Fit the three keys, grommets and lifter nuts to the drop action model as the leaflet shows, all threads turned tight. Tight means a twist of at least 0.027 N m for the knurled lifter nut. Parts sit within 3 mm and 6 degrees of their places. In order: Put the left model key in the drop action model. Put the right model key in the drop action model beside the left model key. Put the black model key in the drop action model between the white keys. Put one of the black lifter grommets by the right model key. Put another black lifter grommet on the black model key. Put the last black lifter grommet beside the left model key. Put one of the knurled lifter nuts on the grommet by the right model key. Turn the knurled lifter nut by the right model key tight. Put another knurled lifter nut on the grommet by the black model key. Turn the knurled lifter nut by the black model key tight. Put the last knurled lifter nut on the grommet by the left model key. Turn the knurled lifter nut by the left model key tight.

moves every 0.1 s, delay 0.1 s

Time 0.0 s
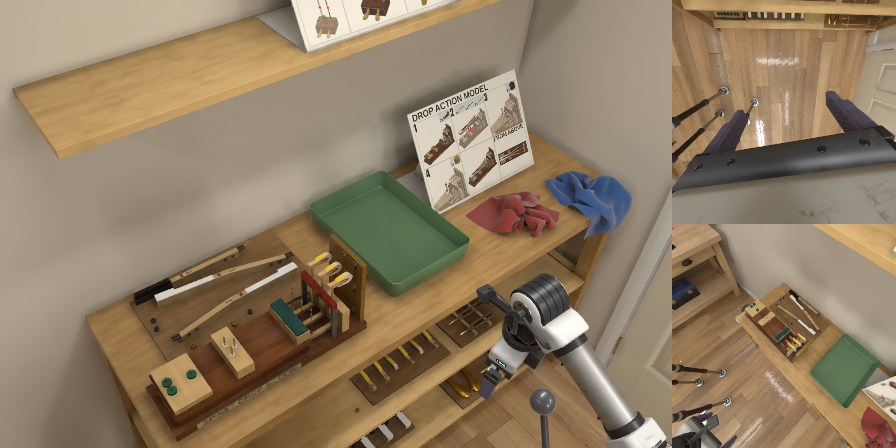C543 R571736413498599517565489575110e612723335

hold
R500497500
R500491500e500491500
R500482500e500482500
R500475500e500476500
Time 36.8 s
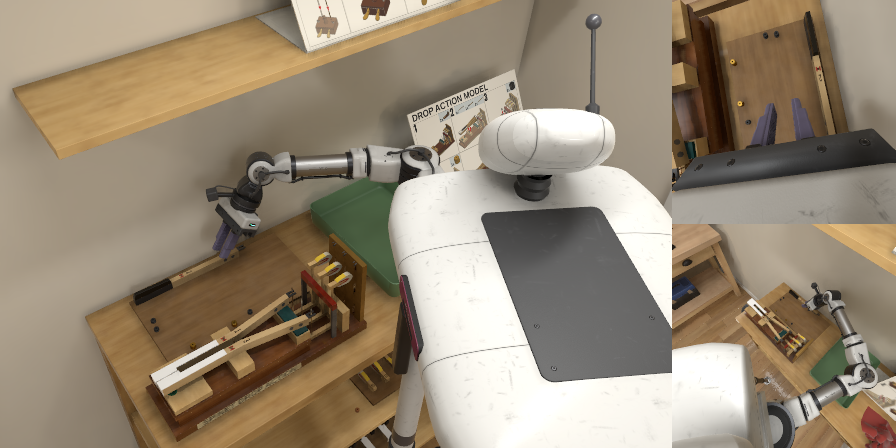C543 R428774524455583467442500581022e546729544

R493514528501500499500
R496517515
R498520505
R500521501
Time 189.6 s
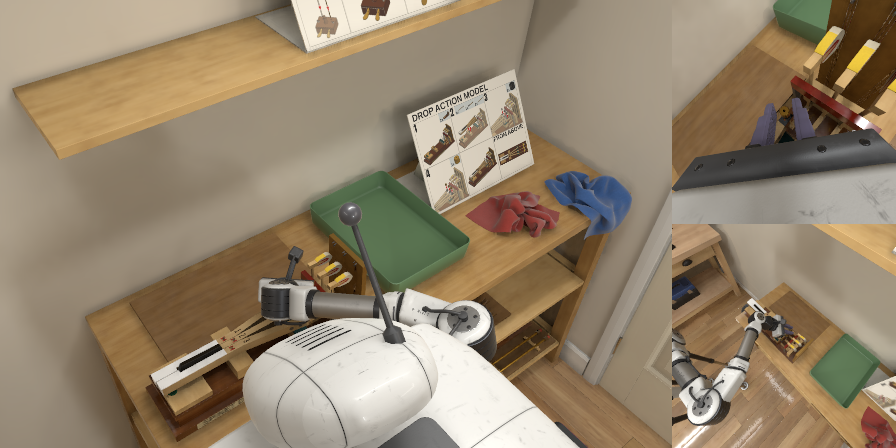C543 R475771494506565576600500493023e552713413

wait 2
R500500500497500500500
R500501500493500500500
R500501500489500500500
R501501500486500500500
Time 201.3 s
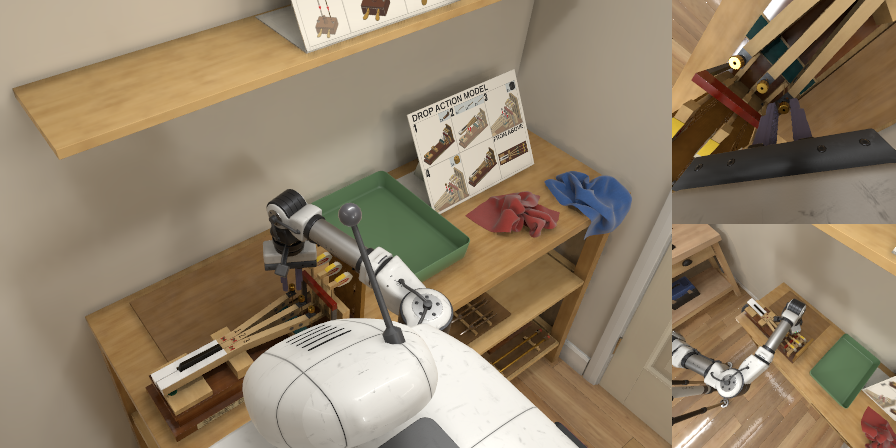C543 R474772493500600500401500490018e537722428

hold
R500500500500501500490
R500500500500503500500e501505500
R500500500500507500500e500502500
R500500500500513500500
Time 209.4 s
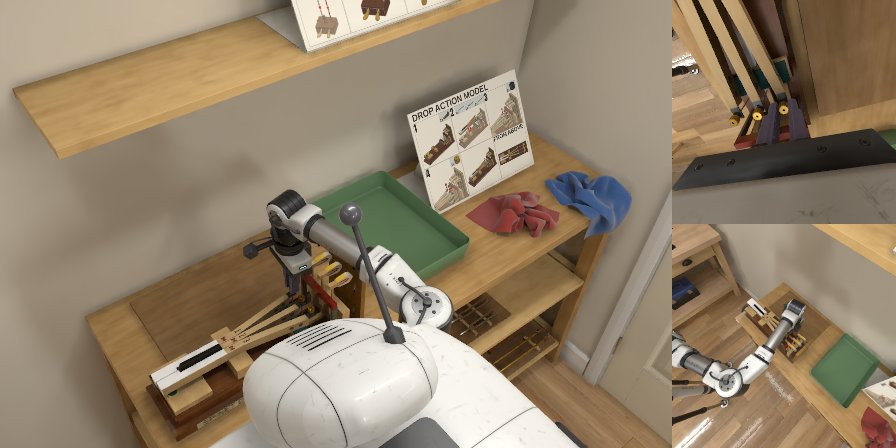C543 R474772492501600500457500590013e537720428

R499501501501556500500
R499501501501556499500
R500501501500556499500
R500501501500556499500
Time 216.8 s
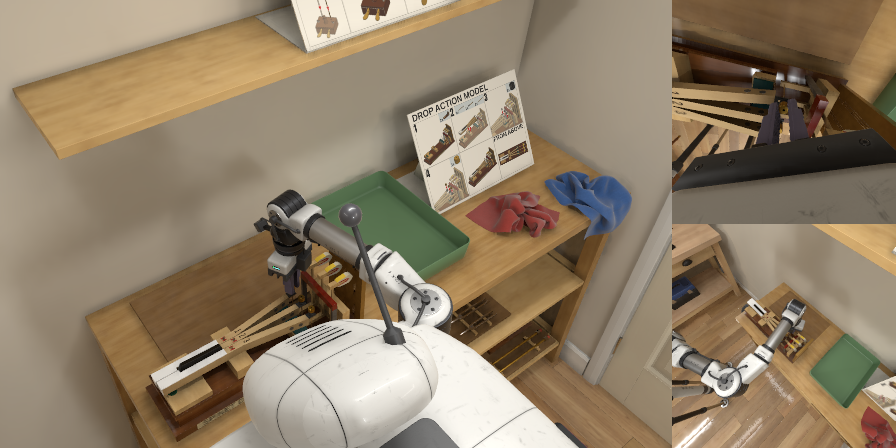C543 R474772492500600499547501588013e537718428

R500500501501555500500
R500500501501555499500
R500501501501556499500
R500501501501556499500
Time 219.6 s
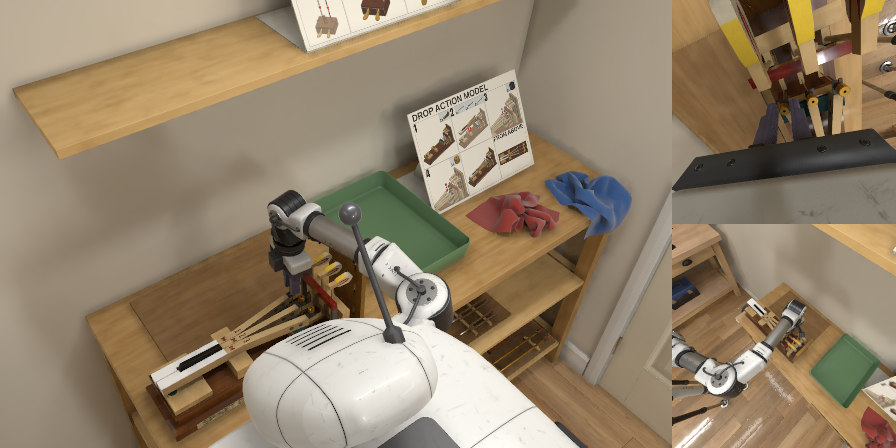C543 R474773493500600499548499412018e536710426

R499500500500443501500
R500500500500443500500
R500500500500443500500
R500500500500443501500
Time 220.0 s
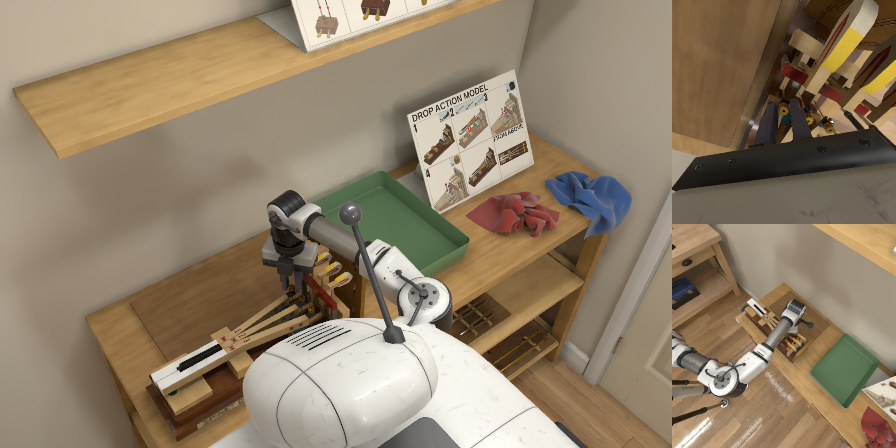C543 R474773492501600499599499485018e536713427

R500500501500443501500
R500500500500443501500
R500500500500443501500
R500500500500443500500
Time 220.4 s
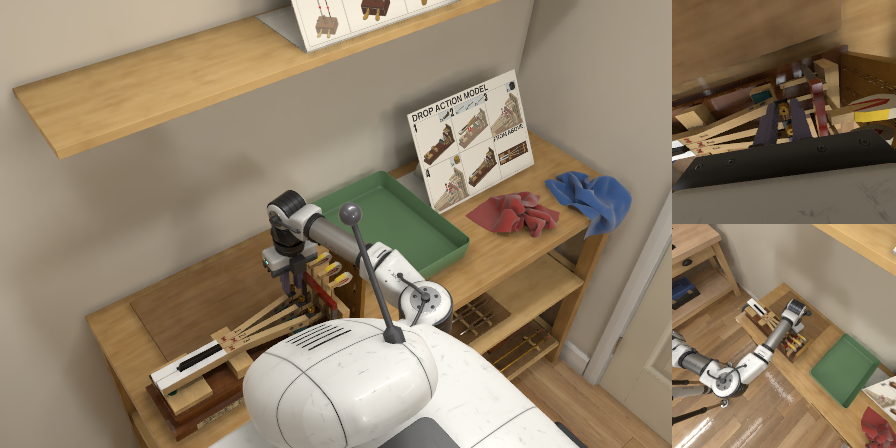C543 R474773492500600500579500562018e537716427

R500500500500443500500
R499500500499443501500
R500500500499444501500
R500500500500444500500
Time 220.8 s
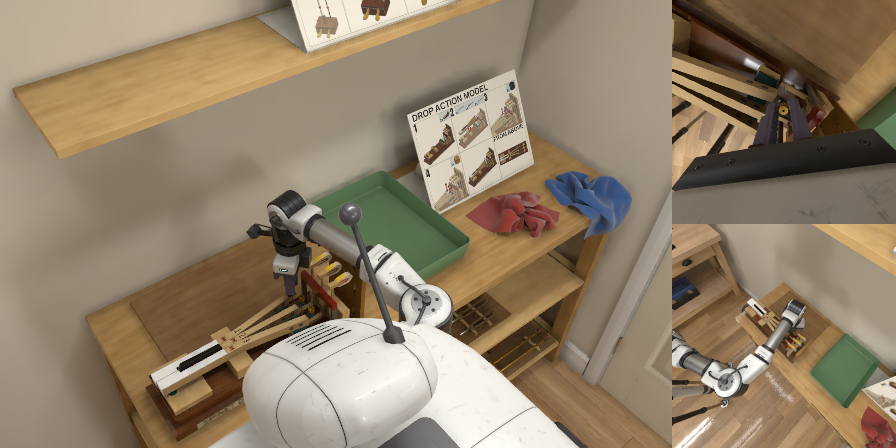C543 R474773493500600499510501600018e537718428

R500500500500443500500
R500500500500443501500e501510501
R500500500499443501500
R500501500499443500500
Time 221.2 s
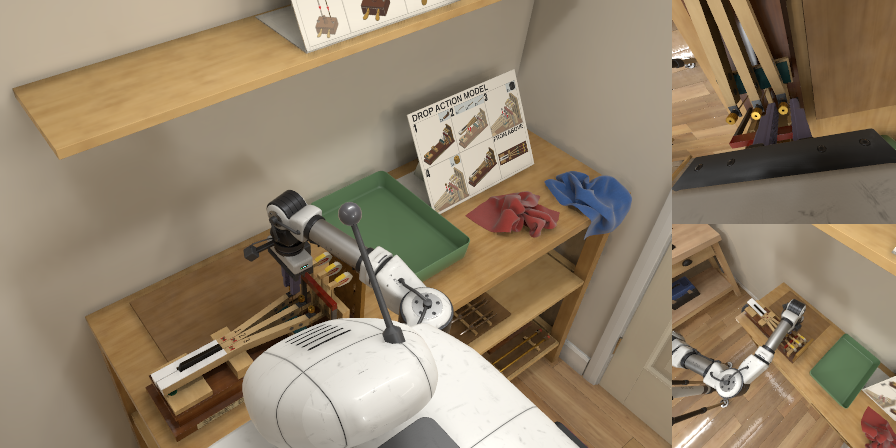C543 R474772493500600500443500582018e537721428

R500500500500443500500
R500500500500443501500
R500500500500447501500
R500500500500466500500
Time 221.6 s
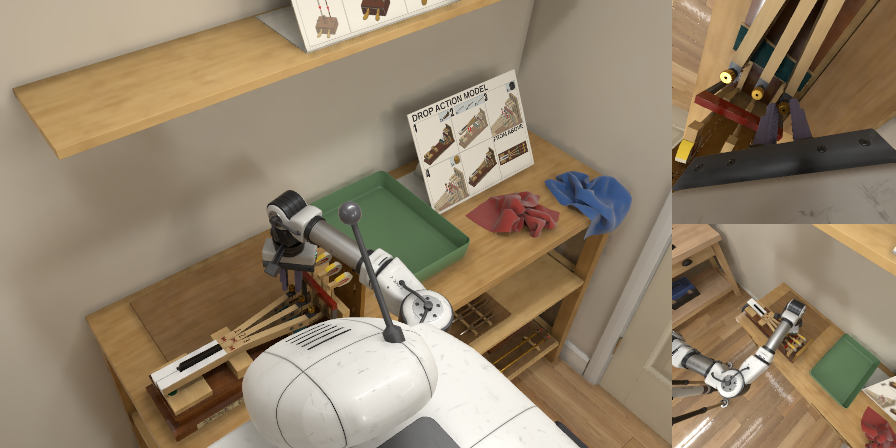C543 R474773492500600500400500505018e537723428

R500500500500486500500
hold
hold
R500500500500502500491
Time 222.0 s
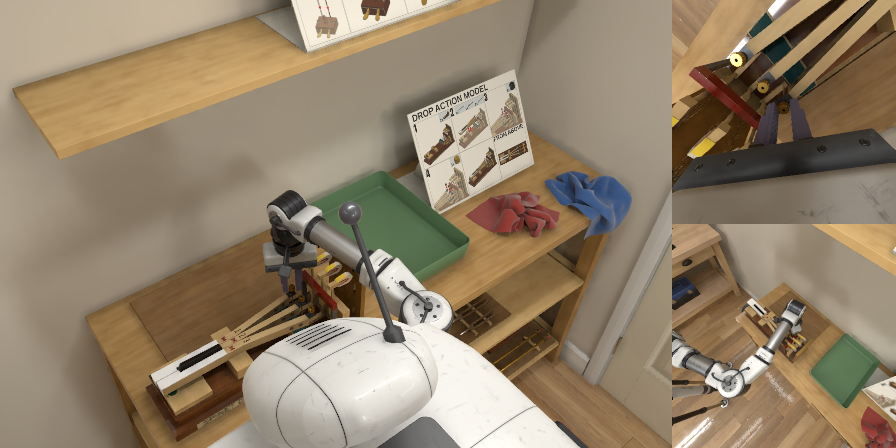C543 R474773492500600500401500484018e537723428

R500500500500503500500
R500500500500507500500
R500500500500513500500
R500500500500529499500
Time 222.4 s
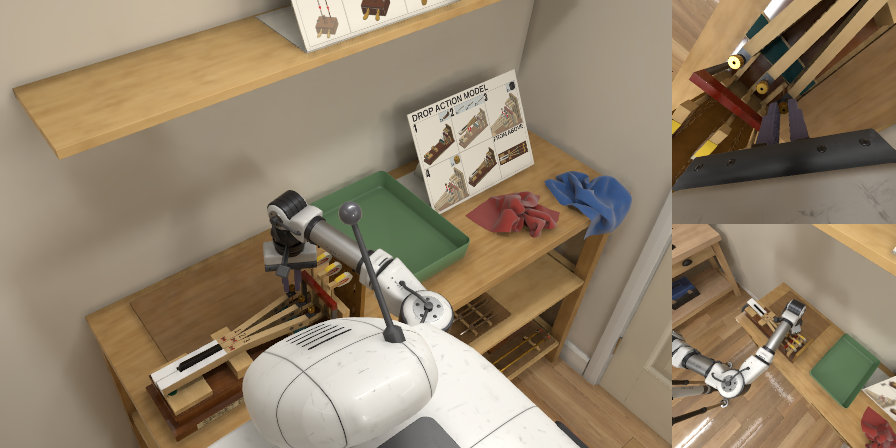C543 R474773493500600500400500491013e537723428

R500500500500545499500
R500500500500554499496
R500500500500555500504
R500500500500555500500
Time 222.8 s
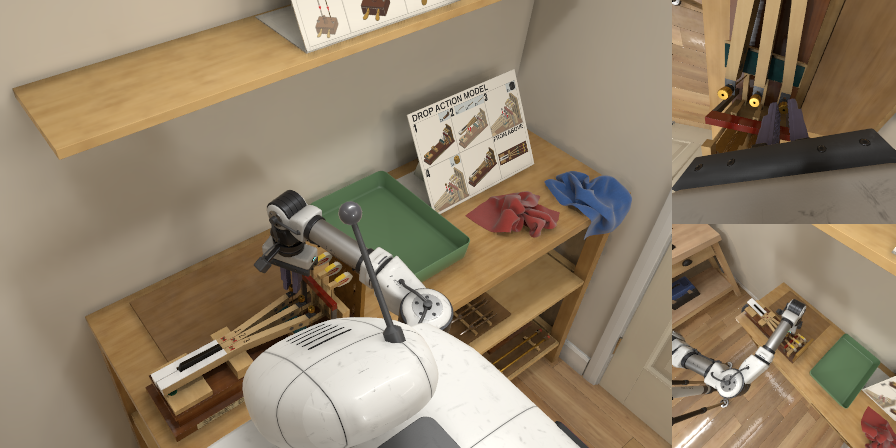C543 R474773493500600499414501552013e537722428

R500500500501555499500
R500500500501555499500
R499500500500555499500
R499500501500556500500
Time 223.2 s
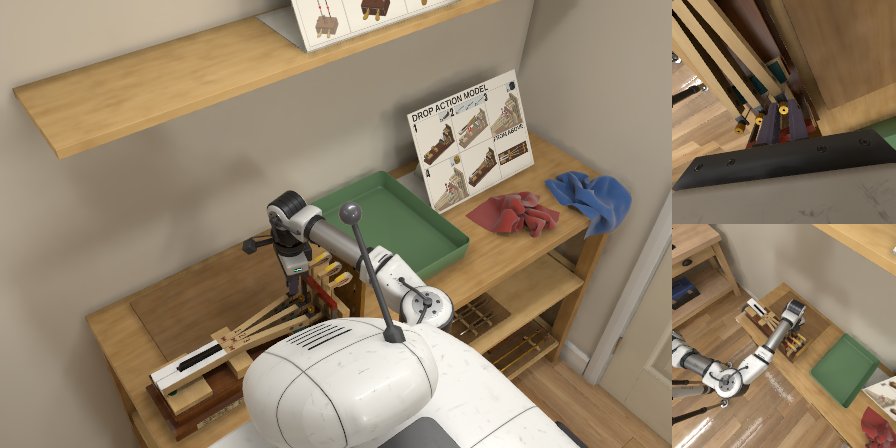C543 R474773492500600500476500597013e537720428

R499500501500556500500
R500500501501555499500
R500500501501555499500e500496499
R500500501501555499500
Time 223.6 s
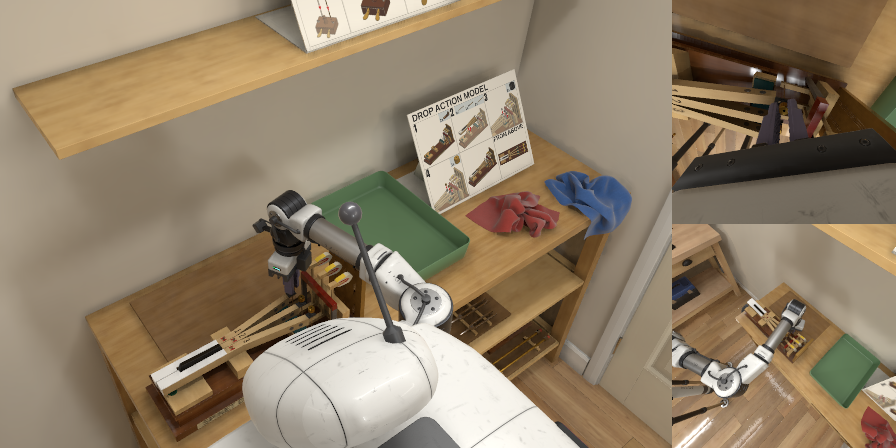C543 R474773492500600499543501590013e537718428

R500500501500556499500
R500500501500556499500
R500500501501555499500
R500500500501555499500
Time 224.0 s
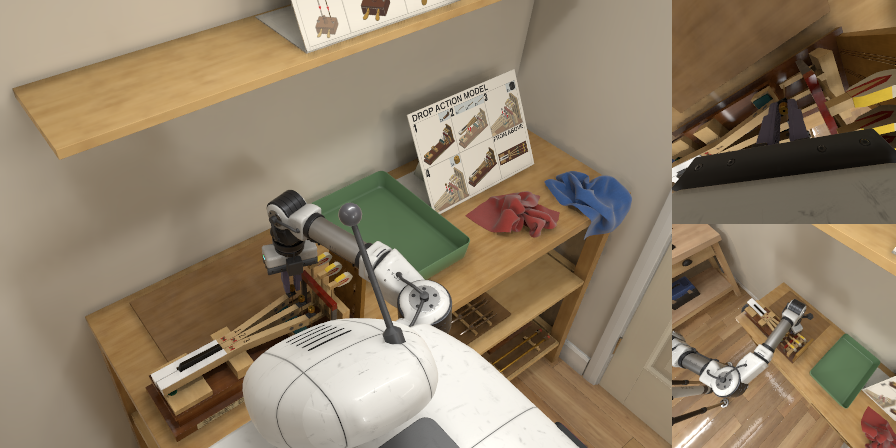C543 R474773492500600499597500523012e536716427

R500500500501555499500
R500500500500555499500
R500500500500555499500
R500501500500556499500
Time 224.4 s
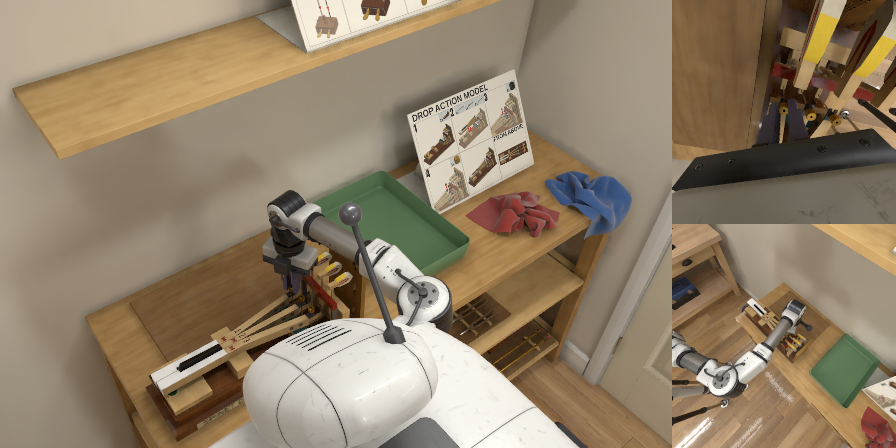C543 R474773492500600499585500447012e536712427

R500501500500555499500e499494499
R500501500500550499500
R500500500500545499500
R500500500500537499500
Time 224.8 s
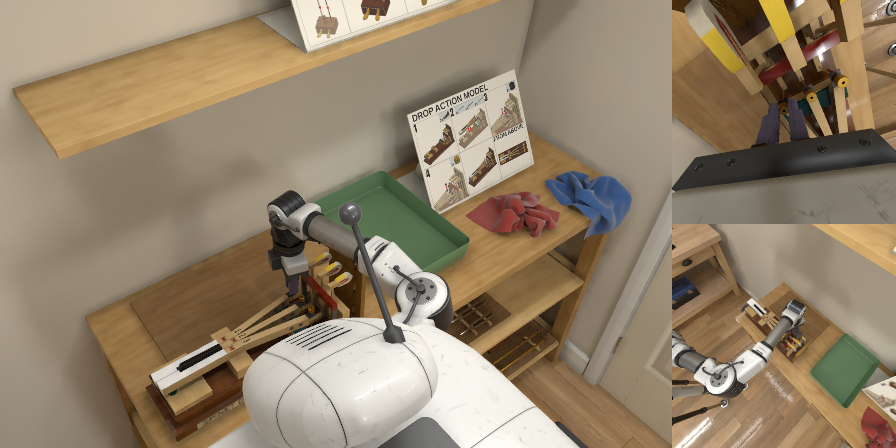C543 R474773492500600499535499406014e536709426

R500500500500531500500
R500500500500523500500
R501500500500516500500
R501500500500509499500
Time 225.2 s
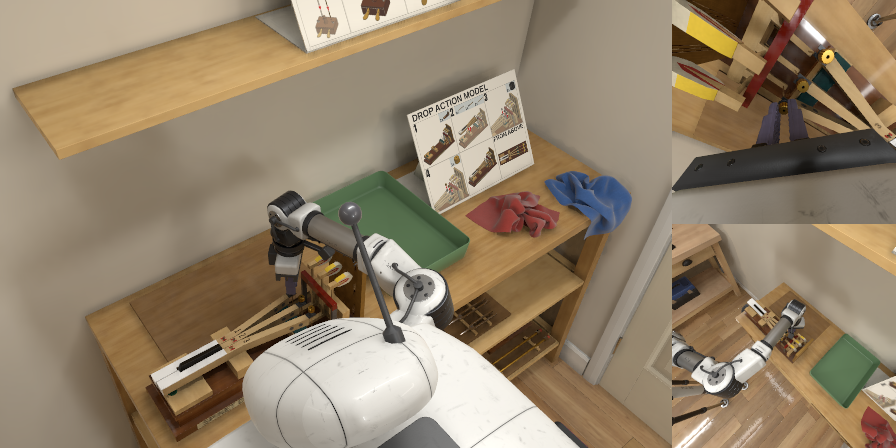C543 R474773493500600500487500401013e535707426

hold
hold
R500500500500500500514
R500500500500500500509
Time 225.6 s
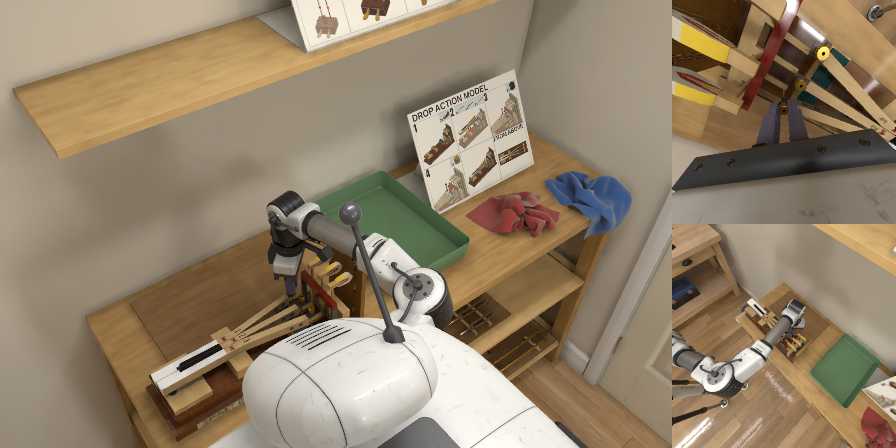C543 R474773492500600500482500402013e535706426

hold
hold
hold
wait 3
Re502507501
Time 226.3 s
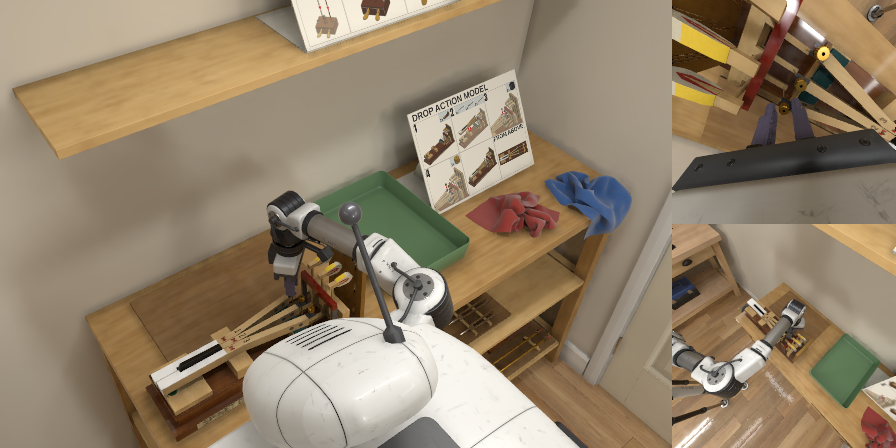C543 R474773492500600500482500402022e535706426

Re504515502
Re504519503
R500498501500500500514e503515502
R500491500e501506501
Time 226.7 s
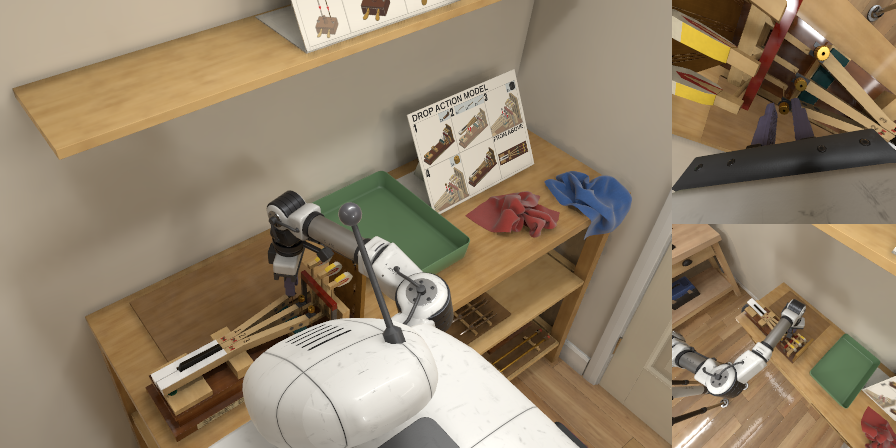C543 R474773492500600500482500402022e536711427

R500483500
R500476499500499499500
R500473498499496497500
R500473496499493494500
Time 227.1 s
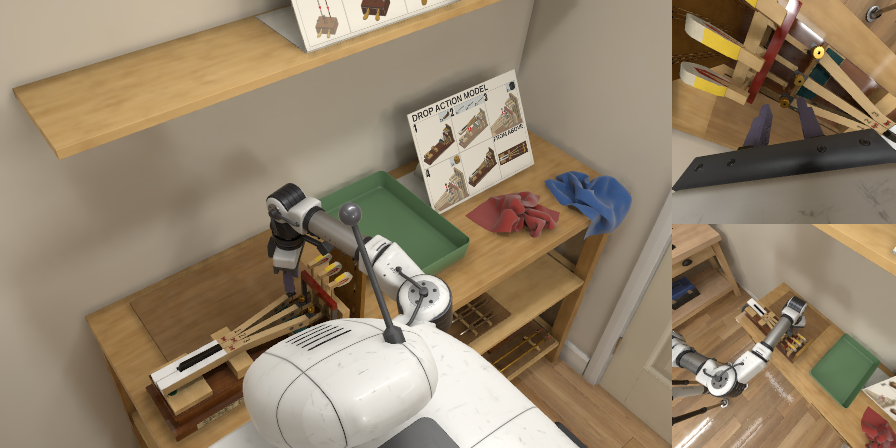C543 R474767492501600500483500402036e536710427

R500475493499490491500
R500476492500487489500
R501477493500486488500
R504478495500485487500
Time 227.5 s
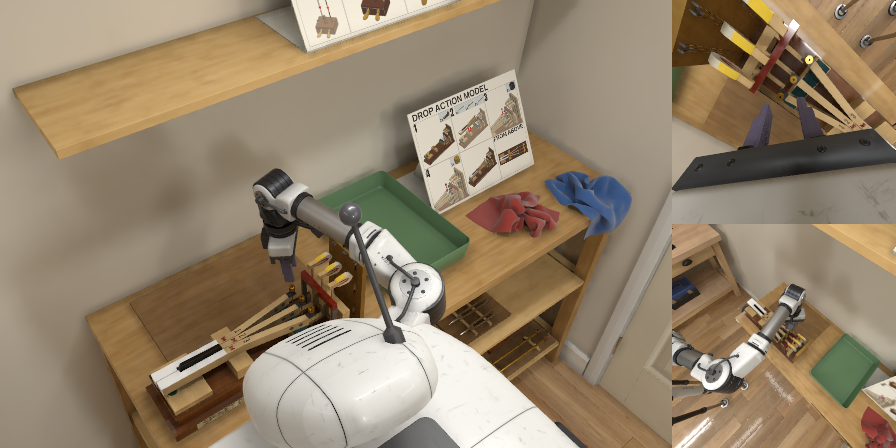C543 R474756490512599500496500400036e532703427

R507479497501485487500e491489500
R511481500502486487500e495492499
R514483502502486487500
R517483504503485487500
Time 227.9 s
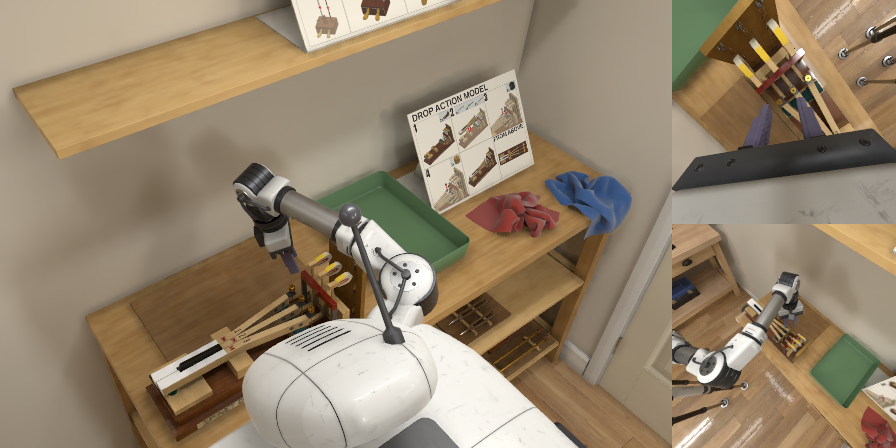C543 R477747488530595505517500401036e528697426

R519484505504485488500
R521486507504486488500
R521486508505486488500
R521486509506486488500e511495491
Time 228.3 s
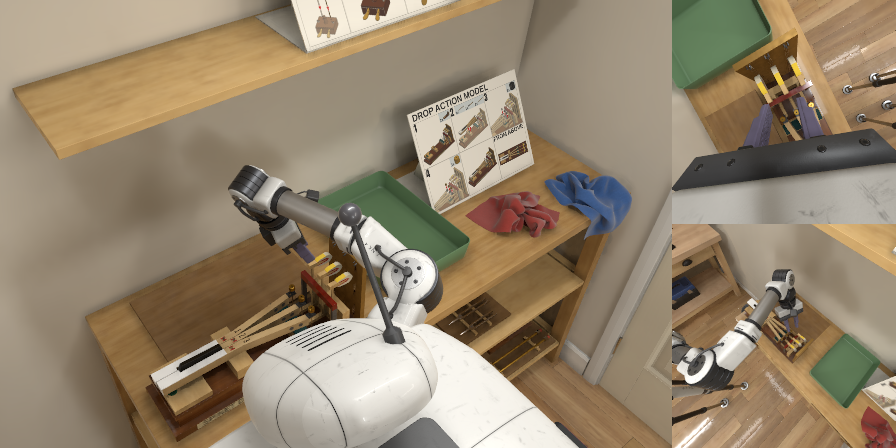C543 R484741490544588517537500407036e529691423

R522486509507486489500e516504492
R522487510507486489500e519508492
R522487510507485489500e520509491
R521486511508485490500e522510489
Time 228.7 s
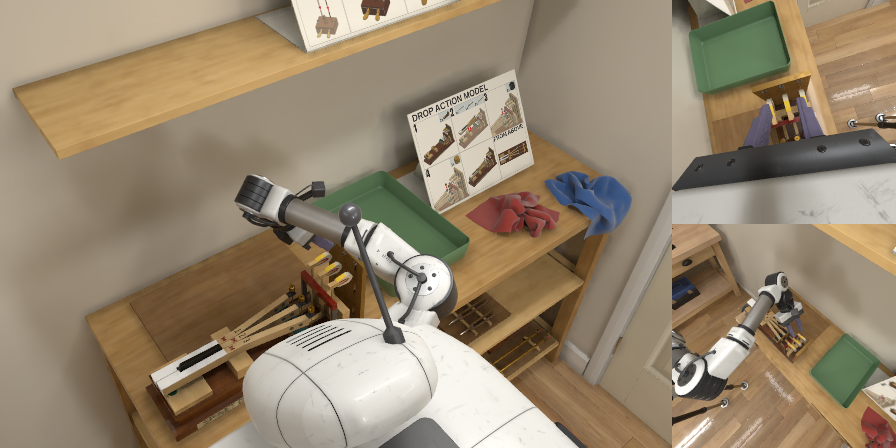C543 R493735494553578535555500416036e535691419

R521487510509486491500e523510487
R518488509508488492500e521507486
R515489508507490493500e519508488
R511492506506492495500e515510492
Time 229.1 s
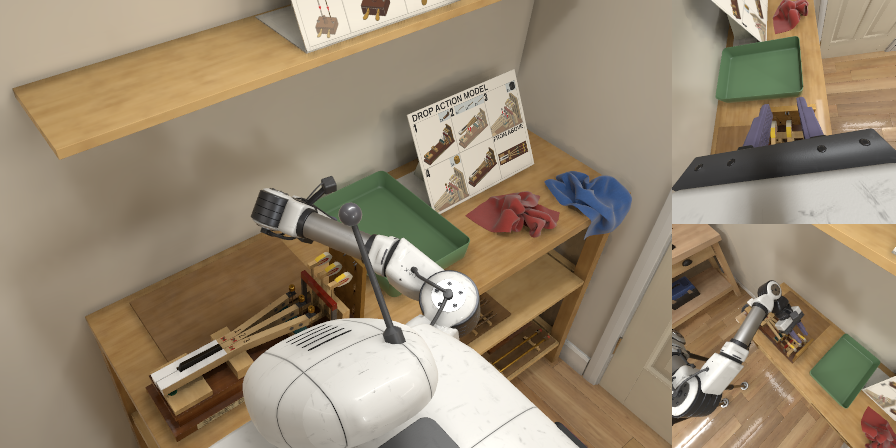C543 R502730498554565553570500429036e544695414

R508495504504495496500e511510495
R504498502502497498500
hold
hold
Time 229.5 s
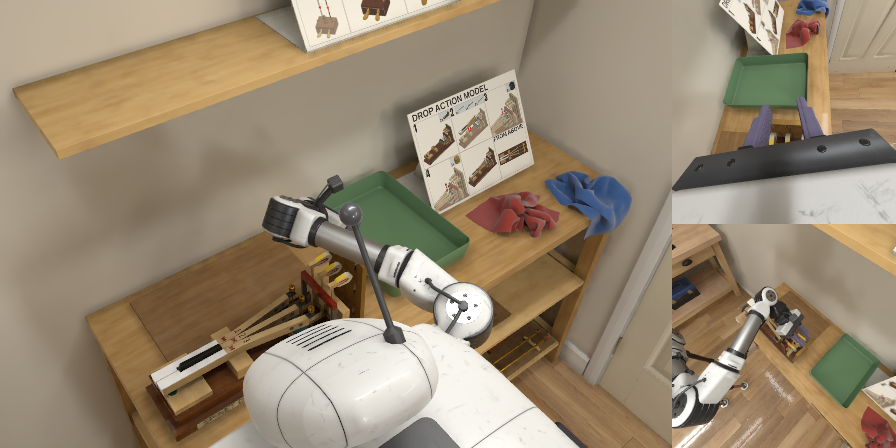C543 R505727500553559561576499435036e548698411

hold
hold
hold
hold
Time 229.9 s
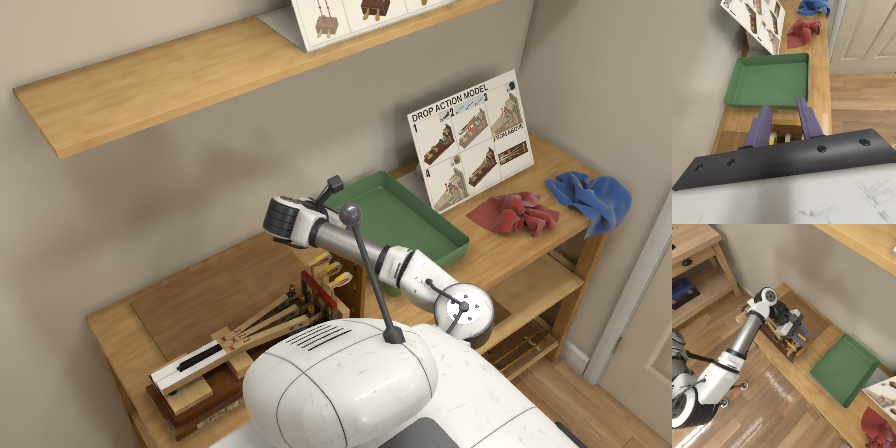C543 R505727500552559562576500436036e548698411

hold
hold
hold
hold
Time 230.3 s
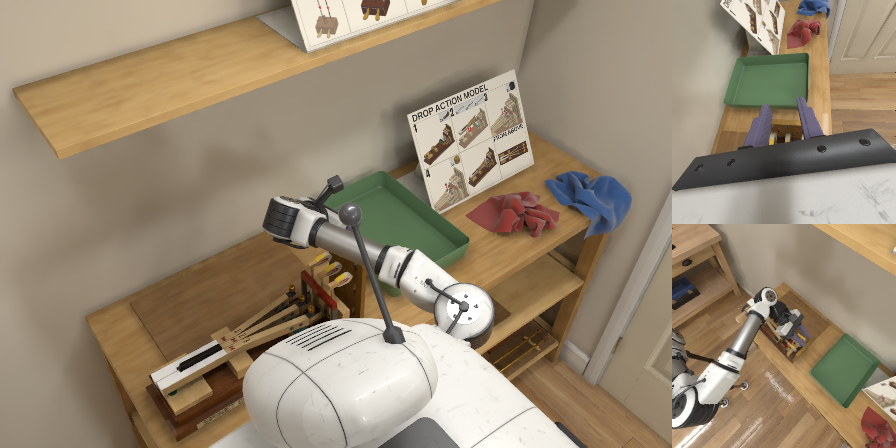C543 R505727500552559562576500435036e548698411

done
